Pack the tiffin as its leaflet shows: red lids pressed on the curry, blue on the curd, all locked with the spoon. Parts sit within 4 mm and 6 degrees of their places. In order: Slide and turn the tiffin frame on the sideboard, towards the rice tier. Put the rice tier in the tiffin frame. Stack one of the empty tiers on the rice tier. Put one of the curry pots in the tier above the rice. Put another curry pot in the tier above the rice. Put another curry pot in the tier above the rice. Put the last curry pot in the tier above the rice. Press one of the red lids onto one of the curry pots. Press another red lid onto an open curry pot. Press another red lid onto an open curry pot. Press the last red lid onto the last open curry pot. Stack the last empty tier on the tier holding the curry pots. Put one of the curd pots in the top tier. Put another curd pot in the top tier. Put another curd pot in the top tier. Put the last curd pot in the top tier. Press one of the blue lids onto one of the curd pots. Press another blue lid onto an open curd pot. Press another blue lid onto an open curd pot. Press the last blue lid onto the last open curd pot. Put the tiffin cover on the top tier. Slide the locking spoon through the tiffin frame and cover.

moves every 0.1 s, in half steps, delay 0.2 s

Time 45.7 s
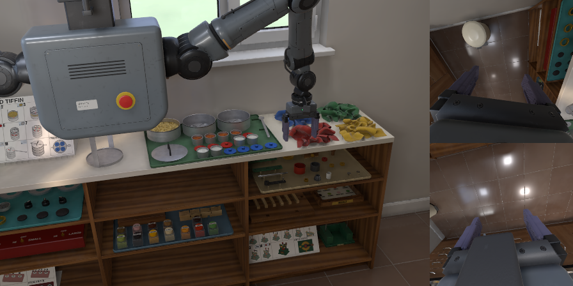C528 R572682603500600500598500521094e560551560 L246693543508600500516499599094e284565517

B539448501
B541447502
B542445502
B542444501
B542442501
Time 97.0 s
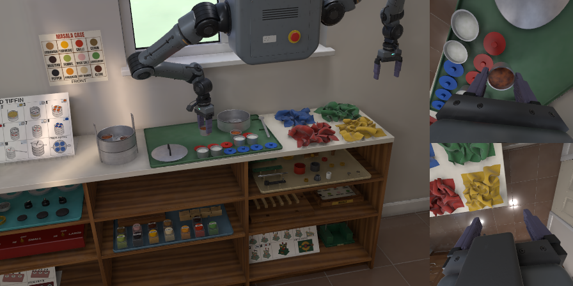C528 R695682751500600500597500523094e684551709 L477730724500600501440499580055e420637687

L411480451499478498500
L411478454500478500500
L411478454500478500500
L411480451500478500500
L409480453500478500500
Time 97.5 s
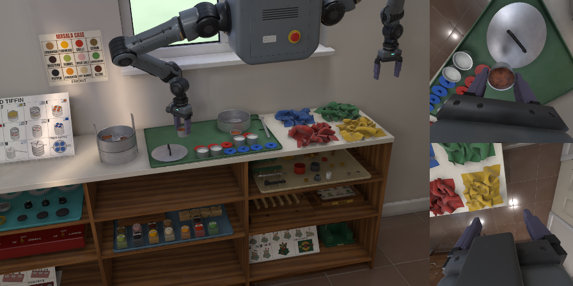C528 R695682751500600500597500523094e684551709 L452724711500600500424500565055e409617667

L409478453500478500500
L411478451500478500500
L411478451500478500500
L411478451500478500500
L409478453500480500500e510446468
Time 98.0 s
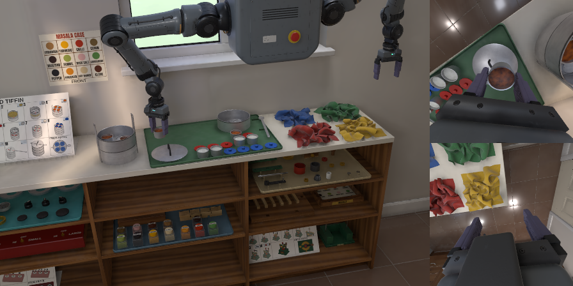C528 R695682751500600500597500523094e684551709 L428719697500600500412500547055e406594654

L408480454500480500500e509456477
L407482462500478500500e507466486
L405484472500478500500e505480491
L403490492501486502500
L402494513
